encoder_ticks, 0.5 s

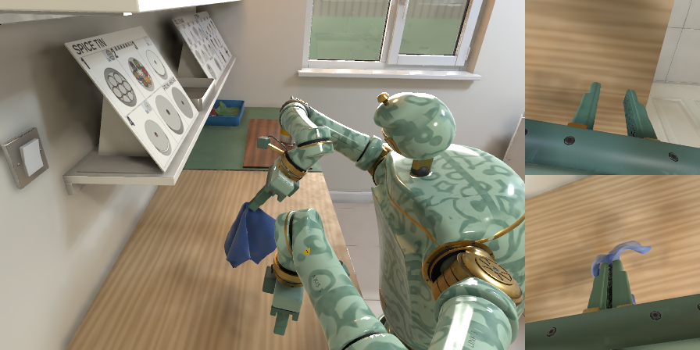R joints 131 16 -83 115 -146 126 55, 517 -23 233, 61 -4 -79, -6 -100 0, 3. L joints 127 58 -91 129 139 -112 100, 451 223 135, 10 -2 -99, 14 99 -1, 31. Torso joints 153. Base. Camera 480 656 676, 3 -88 -47, -100 -4 2
3540,2235,1109,3352,390,3477,2674,3,3491,2709,1014,3517,3625,769,3187,31,153,0,0,2048

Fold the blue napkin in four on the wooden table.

3592,2202,1070,3294,441,3521,2766,2,3511,2709,1005,3518,3634,772,3186,31,149,0,0,2048
